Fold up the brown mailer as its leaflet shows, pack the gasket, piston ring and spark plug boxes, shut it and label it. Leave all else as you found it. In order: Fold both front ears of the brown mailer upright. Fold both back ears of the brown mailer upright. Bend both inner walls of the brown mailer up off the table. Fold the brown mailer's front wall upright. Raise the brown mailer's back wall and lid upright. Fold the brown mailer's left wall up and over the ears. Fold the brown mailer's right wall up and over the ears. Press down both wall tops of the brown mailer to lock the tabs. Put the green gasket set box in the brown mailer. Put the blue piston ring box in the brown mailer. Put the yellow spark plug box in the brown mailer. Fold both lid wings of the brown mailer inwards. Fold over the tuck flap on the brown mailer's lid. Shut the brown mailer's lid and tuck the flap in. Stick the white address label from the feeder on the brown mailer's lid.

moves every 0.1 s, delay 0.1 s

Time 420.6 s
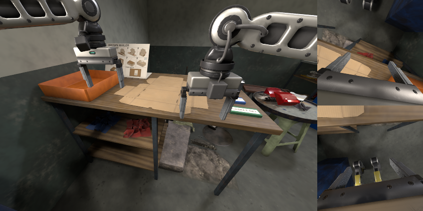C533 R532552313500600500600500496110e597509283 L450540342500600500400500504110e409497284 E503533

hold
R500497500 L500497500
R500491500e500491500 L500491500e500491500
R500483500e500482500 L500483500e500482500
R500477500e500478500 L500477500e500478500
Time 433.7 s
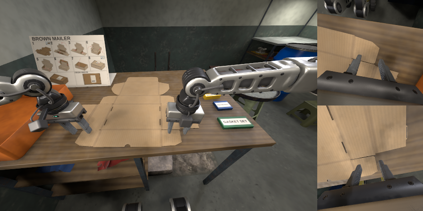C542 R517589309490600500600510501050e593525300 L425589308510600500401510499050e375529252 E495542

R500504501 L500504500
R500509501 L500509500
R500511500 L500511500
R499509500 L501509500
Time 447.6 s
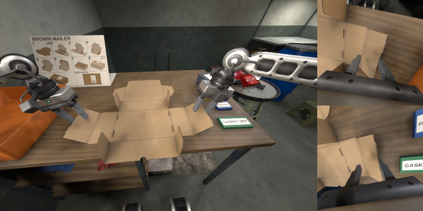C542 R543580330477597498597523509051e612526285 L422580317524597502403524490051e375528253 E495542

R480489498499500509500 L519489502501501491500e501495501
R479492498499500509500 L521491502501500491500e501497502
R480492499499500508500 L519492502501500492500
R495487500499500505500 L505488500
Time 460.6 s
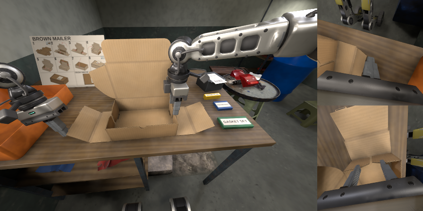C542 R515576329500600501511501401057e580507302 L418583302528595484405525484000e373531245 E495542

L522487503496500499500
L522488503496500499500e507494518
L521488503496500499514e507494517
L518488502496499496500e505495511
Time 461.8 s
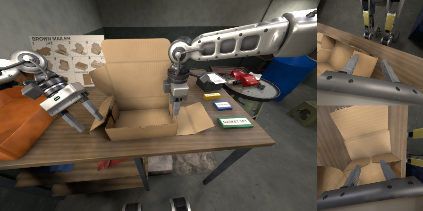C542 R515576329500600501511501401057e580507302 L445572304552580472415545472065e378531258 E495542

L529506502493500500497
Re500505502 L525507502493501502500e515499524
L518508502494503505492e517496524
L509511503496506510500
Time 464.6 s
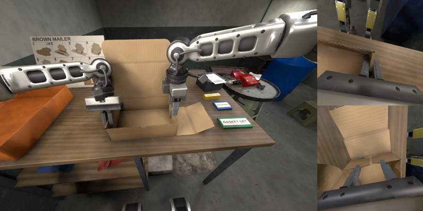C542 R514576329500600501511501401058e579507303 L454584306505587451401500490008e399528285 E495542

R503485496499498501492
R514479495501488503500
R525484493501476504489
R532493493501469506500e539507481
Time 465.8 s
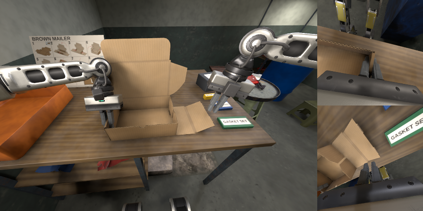C542 R550570319481598490596517476000e615519279 L454584306505587451401500489008e399528284 E495542

R525520494500474505500
R514533497500485502500e506509492
R505541499e502508499 Le500496499
R501528500e501506500
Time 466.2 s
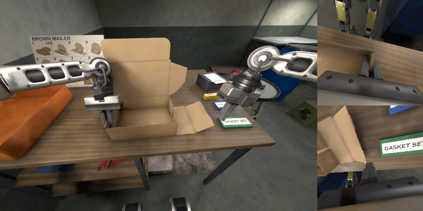C542 R559581317479596484597522507000e620524273 L454584306505587451401500489008e399528284 E495542

hold
hold
hold
hold
R496506500500500502500
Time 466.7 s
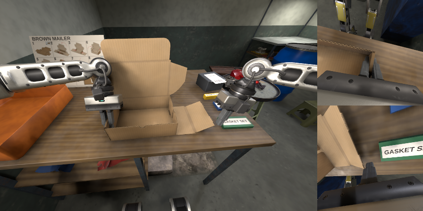C542 R559585317479596484597522507000e620526273 L454584306505587451401500489008e399527284 E495542

R491509500500500503500
R487501499498500502500
R483489498496500501500
R481484499495501500500
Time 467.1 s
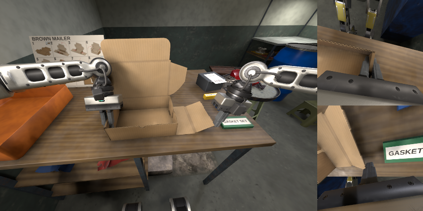C542 R556587316477596483597525506000e619526274 L454584306505587451401499489008e399527284 E495542

R479486498495500500500
R478488498495500500500
R478488499496500500500
R478488499496500500500
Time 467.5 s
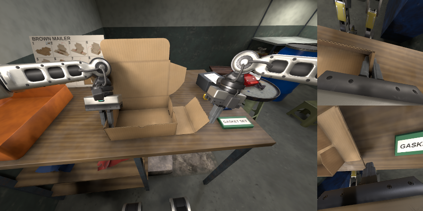C542 R548580315477594476597525504000e615524281 L453584307505587451401499489008e399527284 E495542

R479489499496501501516e486490514
R482488498495501504500e492494508
R486488499495502507536
R489490498495504511500
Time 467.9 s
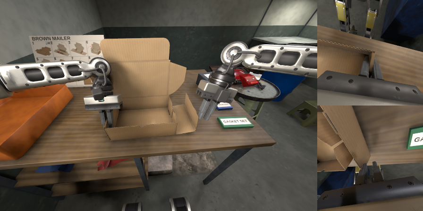C542 R539575315475592470596527502016e610521286 L454584307505587451401500489008e399526284 E495542

R488491498495505513514
R482497497495504511500
R473502496495503507507
R469504496495502504500
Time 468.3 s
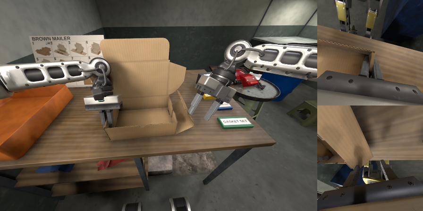C542 R533571313458584465590542494059e611523286 L453584307505587451401500488008e399527284 E495542

R469504496496501503500e485499515
R470505497495501501500
R471506497493500499496
R476507498493499497500
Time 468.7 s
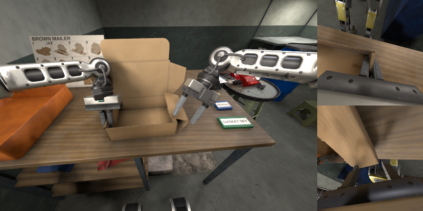C542 R520573311454579459588545488065e604524293 L453584307505587451401500489008e399527284 E495542

R483508499495497493492
R492511501498494489500
R498513503501492486492
R502513503502491484500
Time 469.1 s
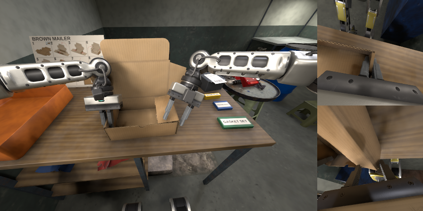C542 R512576311465580451593535490054e593524301 L454584307505587451401500489008e399527284 E495542

R504513503502491483487
R505512503502491483500e472491510
R505512503502492485490e472492509
R508509502501494489490
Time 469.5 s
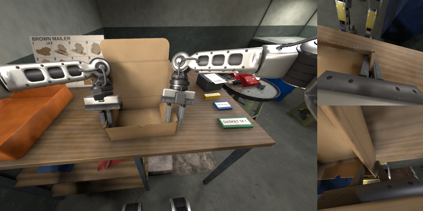C542 R513581312492587451599511504033e580520306 L453584307505587451401500489008e399527284 E495542

R510509502501497494490
R509508502501499497476
hold
hold
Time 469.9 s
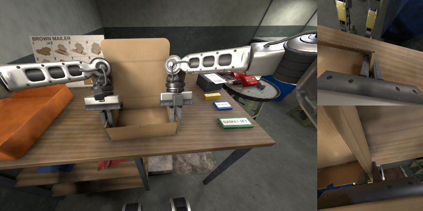C542 R516584313505587451599501510010e576519307 L454584307505587451401500489008e399527284 E495542

hold
hold
hold
hold
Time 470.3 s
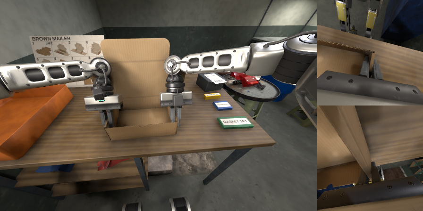C542 R516584313505587451599500511008e575519307 L454584307505587451401500489008e399527284 E495542

hold
hold
hold
hold
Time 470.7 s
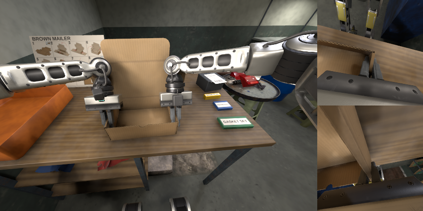C542 R516584313506587451599500511008e575519307 L454584307505587451401500489008e399527284 E495542

hold
R501504503501501500512 L500503500501500500512
R500505506501500500500 L500505502
R500508506500499500500 L499507502500501501500
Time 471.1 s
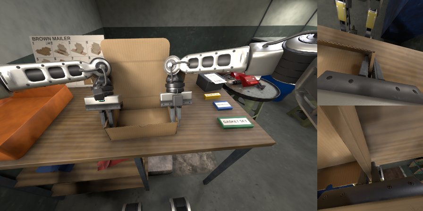C542 R516584313506587452599499511010e575519307 L454584307505587452401500489020e399527284 E495542

R501508502500499498500 L498508501500501502500
R502509500501499497500 L498508500500502503500
R502509500501498497500 L498508500500502503500
R504506500500498497500 L496506500500501503500
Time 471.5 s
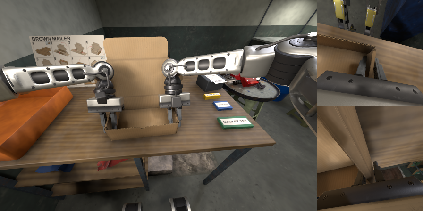C542 R516587314509587452599497513020e573521308 L453587307502587451401497490020e400528285 E495542

R506505500 L494505499499501502500
R508505500499499497500 L492504499498501503500
R510505500499499497500 L491505498498501503500
R508508500 L492507498
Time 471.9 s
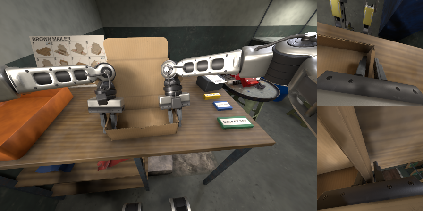C542 R517588315512588454599494515021e572521308 L452588308498588452400494492021e401528286 E495542

R507510500498501498500 L492510498
R506513500 L492513498
R506515499 L492516498
R506517499 L492517498
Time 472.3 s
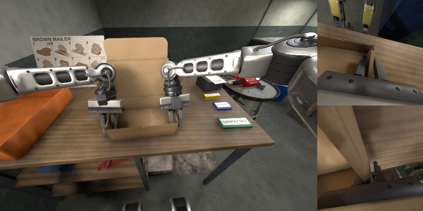C542 R517589315513588455598494516021e572521309 L452588308498588453400494493022e401528286 E495542

R506518499 L492519498
R505519498 L494520497
R503519497 L495520497
R501519496 L497520496
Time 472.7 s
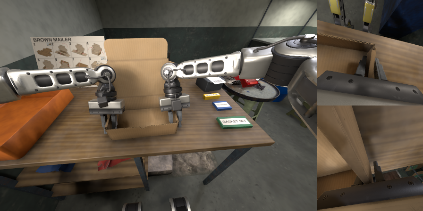C542 R517590317512590458599494516021e572521309 L452590309498590456400495492021e400529287 E495542

R500519496492501497504 L499520496492500502503
R499518495 L500519495
R499517495 L501518495
R499517494
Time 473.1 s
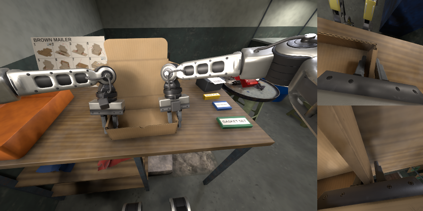C542 R517591317512591461599493514024e572521309 L452591310498591459401494491024e400529287 E495542

R499517494489498497500
hold
R500516494
hold
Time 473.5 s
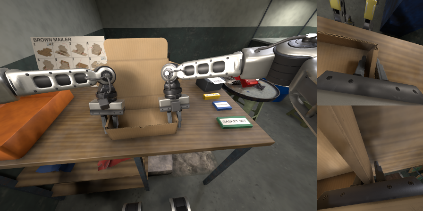C542 R516591317511592462599494513024e573521309 L452591310498592460401494490024e400529287 E495542

hold
hold
hold
hold
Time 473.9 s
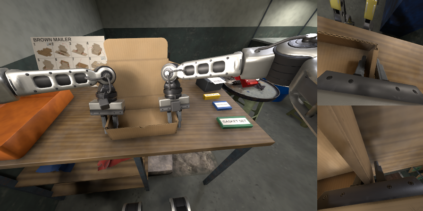C542 R516591317511592461599494513024e573521309 L453591310498591460401494490024e400529286 E495542

hold
hold
R499509494 L501509494
R498501494489498497503 L502502494489502500503
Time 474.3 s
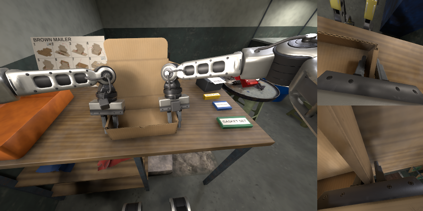C542 R516591317511592461599494513024e573521309 L453591310498591460401494490024e400529287 E495542

R497492495490499500500e494498501 L503494495490501498500
R498482495493499503500 L503485496493501497500
R499468497501500504500 L502474497500500496500
R501458498510502505508 L501466498507498496503
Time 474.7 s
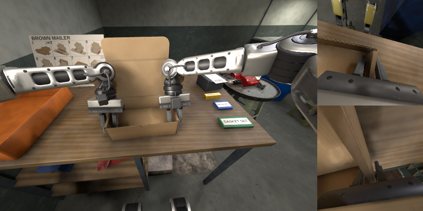C542 R516586314509589455599496513027e574519307 L454587307500589454401496491027e400527285 E495542

R505461499515507503500 L498463499513498498500
R512470501516512500513 L495464502516497500500e485476482
R522483504513520497500 L489472505508487497500
R529493506509527497513e530488479 L481481507499476492500
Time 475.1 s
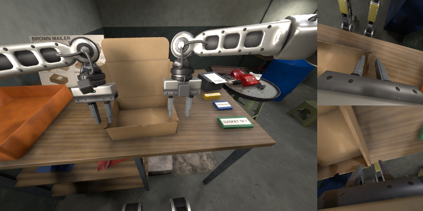C542 R518570314501597474600499502048e584508301 L453571307505596471401501487030e394519278 E495542

R532498507508530497500 L476487510495472489500
R533499506508530496513 L475488511494471488503
R535499506507530496500 L475489511494471489500
R537500507507530497511 L475489512494471489500
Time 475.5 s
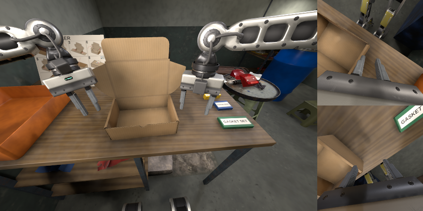C542 R532567317498599488591497459074e597504291 L443563311530592474415513449033e384520268 E495542

R539503507507530497500 L475489513494471489500
R540506507506529497500e524504476 L476490513495473490500
R541511506503527498500 L485494508497484494500
R544515505501526499500 L495499502499495498500
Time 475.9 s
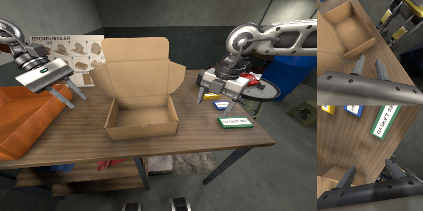C542 R549568320499600499563500422085e609506281 L432558317554583485448519417033e378523258 E495542

R548519505500525499500
R550520505500524500500 L501501500500500500500
R552521505500524500500
R549520505500523499500
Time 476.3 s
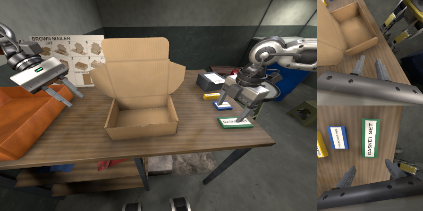C542 R570576323499600500528500404085e620515270 L431558317556582487453519414033e378524257 E495542

R529512503500514499500
R509504501
hold
R500500500500500500500
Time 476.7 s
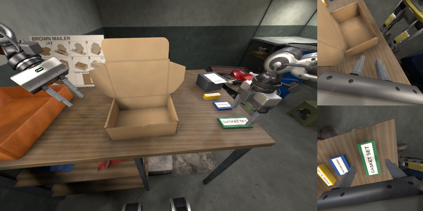C542 R584581324500600500507500400085e624521264 L431558317556582487453519414033e378524257 E495542

R499502500
R499511500e500506502
R499520500500501500500e501512502
R500522500e501509501
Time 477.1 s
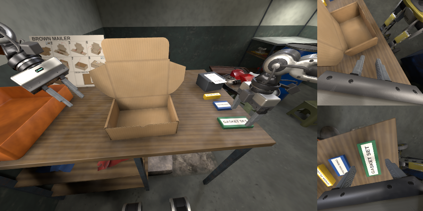C542 R584583324500600500507500400085e624522265 L431558317556582487452519414033e378524257 E495542

R500519500
R500516500
R500513500500500500463
R500507500
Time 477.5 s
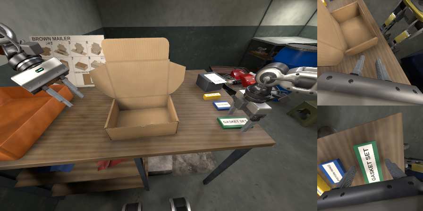C542 R584592324500600500506500400085e624525265 L431558317556582487452519414033e378524257 E495542

hold
hold
R500498500
R499485500500501500492
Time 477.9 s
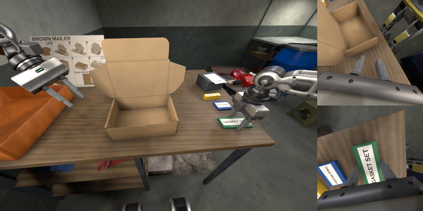C542 R584594324500600500506500400056e623525266 L431558317556582487452519414033e378524257 E495542

R495470500500499500500
R482466498500491500500
R468470497500483500500
R458475496500478500500e487482520
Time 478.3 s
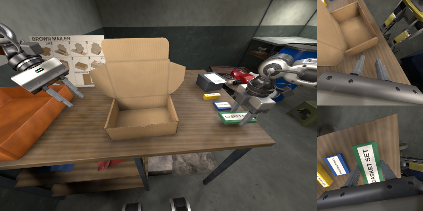C542 R580583324500600500511500401056e623523266 L431558317556582487452519414033e377524257 E495542

R453479495500476500500e483479524
R452480495500476500500
R451481495499476500500
R450484497499476500500
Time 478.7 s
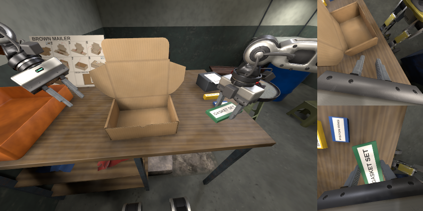C542 R560573322500600500545500411056e616515276 L431558317556582487452519414033e378524257 E495542

R450488499500476501500e469483528
R449493501500476501500e466486528
R448497503500477501500e462490529
R447500504500478501500e458493528
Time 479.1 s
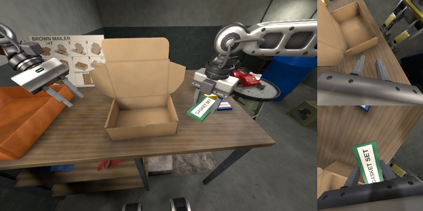C542 R538567321501600500574499433056e602507289 L431558317556582487452519414033e378524257 E495542

R447501504500477501500e456497526
R447501504500477500500e455499523
R447501505501478500500e452500520
R447501504501477501500e453502516
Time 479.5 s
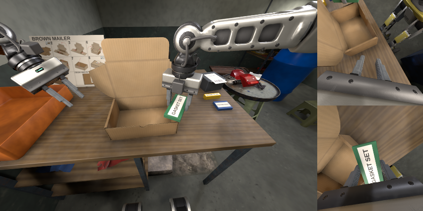C542 R514568322501600499593499463056e582505301 L431558317556582487452519414033e378524257 E495542

R447501504500477501500e452504513
R447501505500478501500e450506510
R448503504501479500500e450508506
R458507503501486500500e459510503
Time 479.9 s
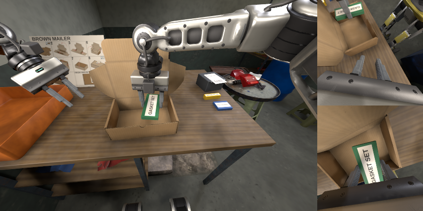C542 R490568324500600499600500497056e560507306 L431558317556582487452519414033e378524257 E495542

R470510502501494501500e471508501
R485506502500498501500
R496502501
hold
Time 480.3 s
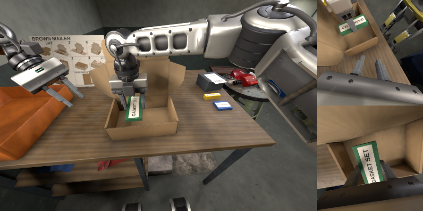C542 R476571324500600500599500512056e546510307 L431558317556582487452519414033e378524257 E495542

hold
R500517502501499500500
R499534503
R499539502500499500500
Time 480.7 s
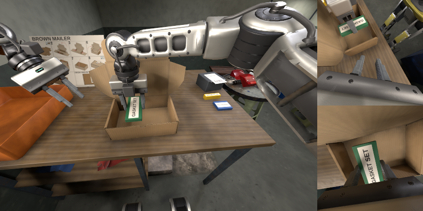C542 R476574325500600500599500512056e546512308 L431558317556582487452519414033e378524257 E495542

R500535501
R500529500
R500521500500500500511
R500511500
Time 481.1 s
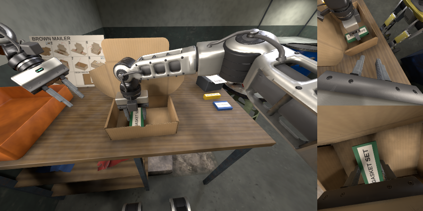C542 R476590325500600500599500513056e544520309 L431558317556582487452519414033e378524257 E495542

hold
hold
R500497500
R500480500
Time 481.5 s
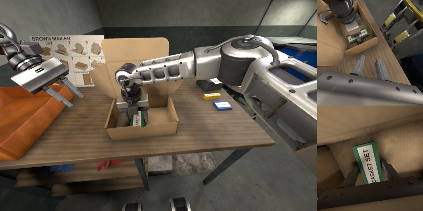C542 R476593325500600500599500513067e544522309 L431558317556582487452519414033e378524257 E495542

R500461500
R501452500
R503454500500501500503e504475494
R515466502500506500500e514478495
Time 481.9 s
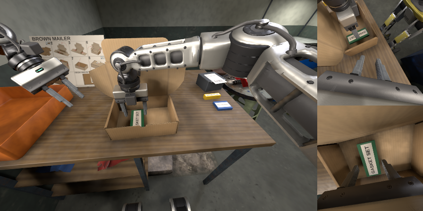C542 R476579325500600500599500513067e545515308 L431558317556582487452519414033e378524257 E495542

R530478503500512500500
R544489504499518500500
R552496505499522500505
R555500505500523499500
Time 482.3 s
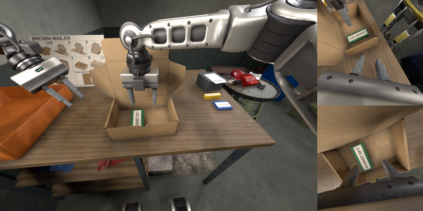C542 R488567327500600500600500496070e557507307 L431558317556582487452519414033e378524257 E495542

R556499505500523499504
R556499505500523500500e547497485
R556499506500522500503e545498482
R555499505499522500500e542500480
